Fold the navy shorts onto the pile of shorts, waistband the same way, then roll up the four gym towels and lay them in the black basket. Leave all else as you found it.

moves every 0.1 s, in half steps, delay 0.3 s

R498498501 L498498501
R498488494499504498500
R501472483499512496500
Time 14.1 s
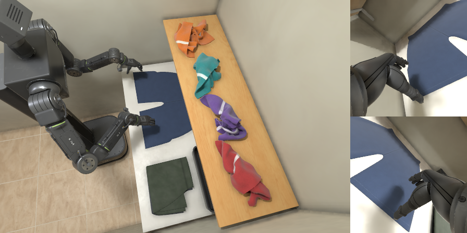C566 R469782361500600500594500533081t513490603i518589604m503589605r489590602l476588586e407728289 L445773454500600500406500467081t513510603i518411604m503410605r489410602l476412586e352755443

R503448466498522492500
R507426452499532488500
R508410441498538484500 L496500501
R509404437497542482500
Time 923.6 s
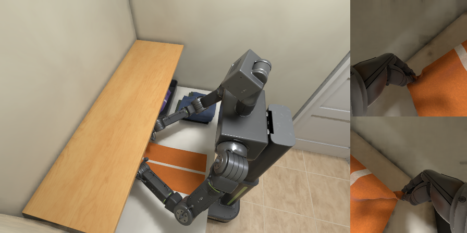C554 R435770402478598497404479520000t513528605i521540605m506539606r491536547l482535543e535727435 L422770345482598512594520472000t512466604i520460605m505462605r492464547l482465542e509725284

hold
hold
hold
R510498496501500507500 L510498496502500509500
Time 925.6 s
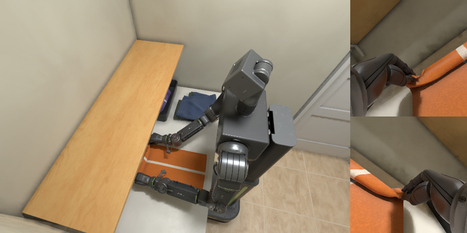C554 R449778395435575507427435519000t513529604i521541605m506539606r491536547l482535543e556738425 L435778337440576524574565482000t512466604i521460605m505462605r492464547l482465542e545740297

R519508497 L519508497499500501500
R513504499 L514504498
R507502499
hold
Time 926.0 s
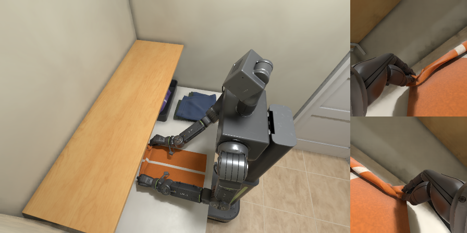C554 R452781394435575507427435519000t513529604i521542605m506539606r491536547l482535543e558738425 L439781336439576524574565482000t512466604i521460605m505462605r492464547l482465542e549740299

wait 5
R501498499
hold
hold
R499496501 L497498500
R496494501 L494494500
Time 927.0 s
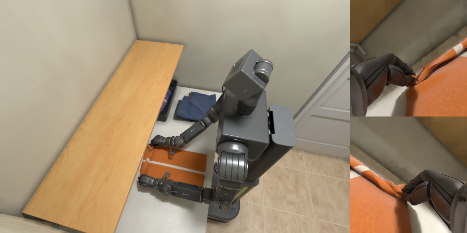C554 R453782394435575507427435519000t513529604i521542605m506539606r491536547l482535543e559739424 L440782336439575524574565482000t512466604i521460605m505462605r492464547l482465542e551740300

R494492503 L492492500
R491490502 L489490499
R488492505 L484492501
R487494506 L483494499
R488498508 L484498501
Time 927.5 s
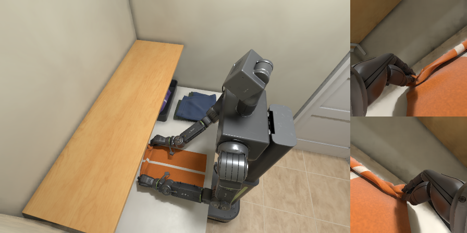C554 R453781394435575507427435519000t513529604i521542605m506539606r491536547l482535543e559739424 L440781336439575524574565482000t512466604i521460605m505462605r492464547l482465542e550740299

R491500508 L486500499
R493500507 L489500499
R496500504 L492500500
R497500503
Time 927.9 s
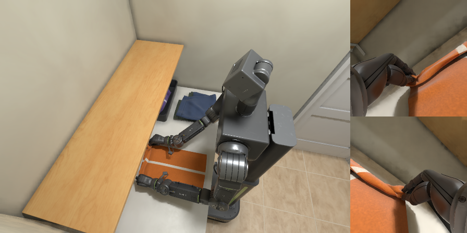C554 R451780394435575507427435519000t513529604i521542605m506539606r491536547l482535543e557738424 L437781336439575524574565482000t512466604i521460605m505462605r492464547l482465542e548740299

hold
hold
hold
R506500500498500486500t506542474i490478487 L503498500496500487500t507460473i492520488m497519485
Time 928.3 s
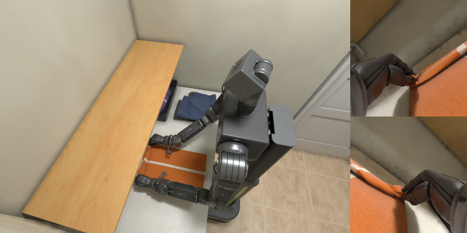C554 R449781395435575507427435519000t513529604i521542605m506539606r491536547l482535543e556738424 L435781336439575524574565482000t512466604i521460605m505461605r492464547l482465542e546740299

R508500500494498470500t504531484i495488493m498490491r500500501l500500501 L506498500493502471500t504472484i496510494m499509492r500500501l500500501
R513498499493498457500t500505498i500509501m500512500r500499505l501499505 L510498496489502458500t501499498i500490501m501487500r500501505l500501502
R514498498492496453500t499484501i500522501m500525500r500497506l500499504 L516502494487504453500t500520500i502475501m500474501l501502505e417450373
R513500496491496451500t499479500i499524499m499522499r500498506l500499505 L517506495485504451500t500527501i500476500m500477500r500502507l501502506e409444391
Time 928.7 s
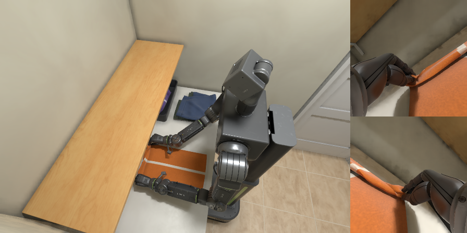C554 R450781395437578507425437520000t513529605i521542605m506539606r491536547l482535543e556738424 L435781337441577523575563482000t513466604i520460605m505461605r492464547l482465542e545740298

R510504496491494451500t499479500i499520498m499519499l500499503 L516508496484504450500t498528501i499481498m500477499r500501504e406442415
R509506498490494450500t500491500i499509499m500508500r500501503 L511508498484504450500t499513500i499493499m500491499l500500502
R506504497490494450500t500498500i499502500r500500501 L509508498484504450500t500503500m500497500r500500501l500500501
R504504499491496451500r500500501l500500501 L506506497485504451500t500499500i500501500
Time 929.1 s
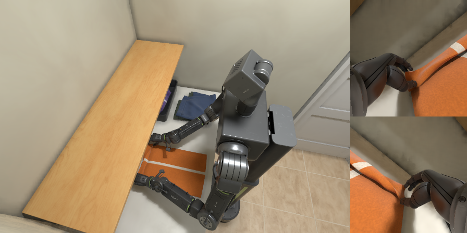C554 R452782395459591502411459521035t512515605i521563606m505562605r492533553l482533548e556738427 L437781336462591518588542477034t513483605i520436606m505438605r492466554l482467548e534734281

R501502499492496456500i500499500 L504504499488504454500t500498500i500501500l500500501
R501500499494496467500 L503500500492504467500
R501498499497498481500
R503498500e486492505
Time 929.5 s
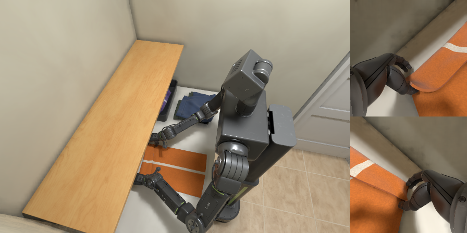C554 R453783395484599496403485520045t512510605i520568605m505568606r492534555l482533550e549735430 L439783335487599510595515473046t513490604i520432605m505432605r492466555l482468550e521726274

hold
hold
hold
hold
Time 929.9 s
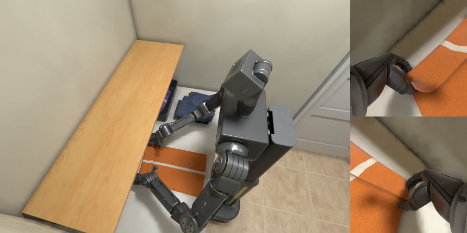C554 R454783394495600494402497519045t512510605i520568605m506568606r492534555l482533550e544733431 L439783335498600508596504471045t513489604i520432605m505432605r492466555l482467550e515723273

hold
R503496506 L502498493
R502492511499500499500 L501498483499500499500
R501484513499500496500 L498492474499500496500
R500476508497500494500 L497484470497500494500
R496470504499498493500 L495472480497502494500
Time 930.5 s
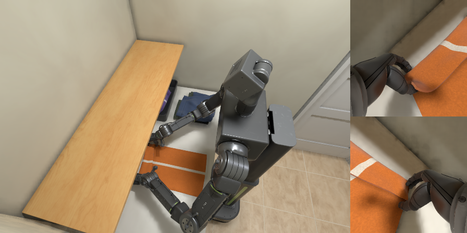C554 R454783394495600494402497519045t512510605i520568605m506568606r492534555l482533550e544733431 L439783335499600508596504471045t513489604i520432605m505432605r492466555l482467550e515723273

R494468500499496493500 L496464493497504494500
R489468497500494494500 L498460510499506493500
R485470492499494496500 L499460523499508493500
R484474488497492494500 L500466533498508491500
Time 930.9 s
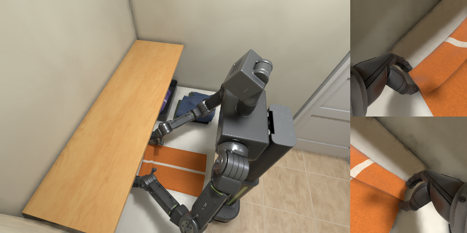C554 R453780396498600493402499519045t512510605i520568605m506568606r492534555l482533550e543732433 L438782331501600507596501471045t513489604i520432605m505432605r492466555l482467550e514721270

R481478485497492494500 L501472540499510493500
R482484484496490493500 L502482544499510493500
R484486482496490493500 L504486545499510493500
R484490479496490493500 L505492547499510493500
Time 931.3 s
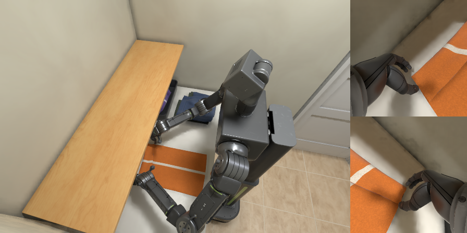C554 R451776395501600493401503516045t512510605i520568605m506568606r492534555l482533550e539730433 L438776333505600506594497467045t513489604i520432605m505432605r492466555l482467550e511719270

R484492477499492493500 L506494548499508493500
R485496478499494493500 L505498544499504493500
R485498478499496493500 L505500541499502493500
R489500483 L503500533
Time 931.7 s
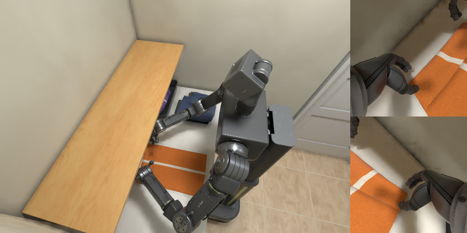C554 R448774392506599491401507510045t512510605i520568605m506568606r492534555l482533550e535728431 L438773340510599505592493462045t513489604i520432605m505432605r492466555l482467550e507719274

R492500485 L503500524
R496498493500500497500 L502500514499500499500
R499498496
L503498503
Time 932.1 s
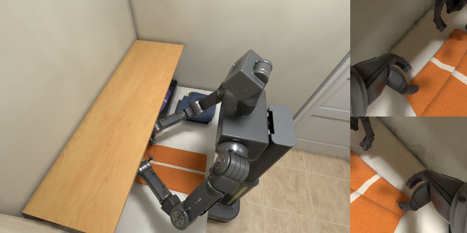C554 R446773388510599491401511507045t512510605i520568605m506568606r492534555l482533550e531726428 L439773347514599504591489460045t513489604i520432605m505432605r492466555l482467550e504720280

hold
hold
hold
Lt500502501i500497501m500499501r500500501
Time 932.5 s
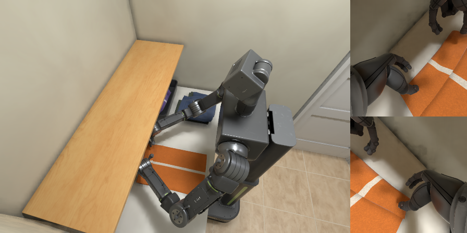C554 R445773387512599491401512507045t512510605i520568605m506568606r492534555l482533550e529726427 L439774349515599503591488460045t513489604i520432605m505432605r492466555l482467550e504720281

Lt500508501i499490501m500493501r500502510l501501503
Lt500516500i498485500m499486501r498490534l501499522
Lt500518498i498485499m498482500r497465545l497480539
Lt500513498i499490499m498485499r496443534l493451533
Li499494499r499457514l492449515
Lr501477500l497469499
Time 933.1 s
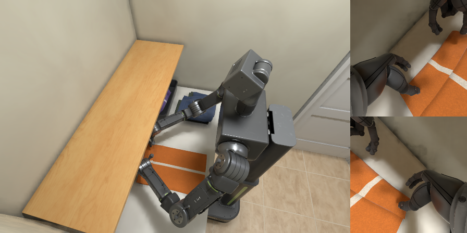C554 R445773387512599491401512507045t512510605i520568605m506568606r492534555l482533550e529726427 L439773349515599503591488460061t512497605i519423606m505425606r492468569l483469557e504720281

Lr501491498l501487495
Ll501494497
Rt500498501i500503501m500501500r500500501 Ll500495497
Rt500492501i499510501m499507500r500498510l501499503
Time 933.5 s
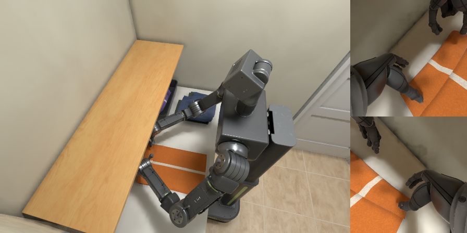C554 R445773387512599491401512507045t512510605i520568605m506568606r492534555l482533550e529726427 L439773349515599503591488460081t512510603i518412605m503411605r489416603l475419589e504720281

Rt500485500i498515500m499514500r498510534l501500521
Rt500482498i498515499m498518500r498534545l498520539 Ll501501501
Ri498510498m499515499r497556534l492548534
Ri499506498m499509499r499542514l493553514 Ll500501501
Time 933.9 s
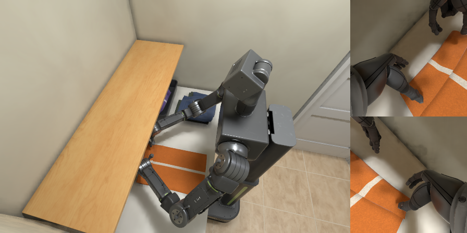C554 R445773387512599491401512507051t512508605i520572606m505570606r492533558l482533551e529726427 L439773349515599503591488460081t512510603i517411604m503410605r489410602l476413586e504720281

Rr501521500l497533498 Ll500499499
Rr501510498l500514494
Rt500502501i500499500m500497500r500501499l501489503 Lt500498501i500506501m500503500r500503500l500502501
R501504501t500507501i500494500m500491500r500494499l500495503 L501506499t500492501i500511501m500508500r500508500l500506503
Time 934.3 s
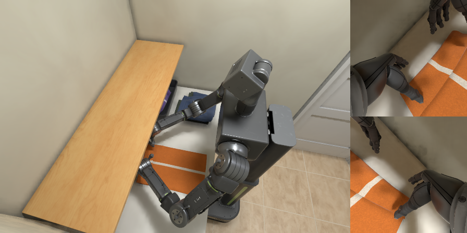C554 R445773387512599491401512507081t512491604i517586605m504589605r489580604l476573592e529726427 L439773349515599503591488460081t512510603i517411604m503410605r489410602l477414587e504720281

R500512500t500511501i500491500m500488500r500489500l501493503 L501512499t500488501i500514501m500512500r500512500l500510504
R499522499t500511501m500488500r500489500l501493501 L500522497t500489501i500512500m500512500r500512500l500512503
R499530496i501492499m500488500r500488500l501488501 L500530497i500511500m500512500r500512500l500512501
R500534497t501505499i500490499m500488500r500489500l499490500 L499534499t500496499i500511500m500512500r500512500l499510500
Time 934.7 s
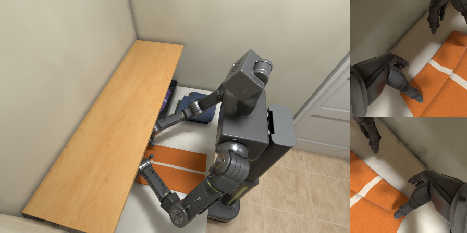C554 R445774387512599491401512507080t512492604i517583606m504586605r490584602l476577591e529726427 L439774348514599503591488460080t512508604i517418605m503414605r489414602l477418589e504720281

R500536500t500504498i500489500m500488500r500488500 L500536500t500497498i500511500m500512500r500512500
R501534501t500507499i500489500m500489500r500495500l499500499 L501534501t500493499i500505500m500511500r500510500l499501499
R501532501t500510500i500495500m500495500r500495500l500498500 L503530500t500490500i500504500m500505500r500505500l500502500
R503524500t500512500i500496500m500497500 L503524500t500488500m500504500r500503500l500502500
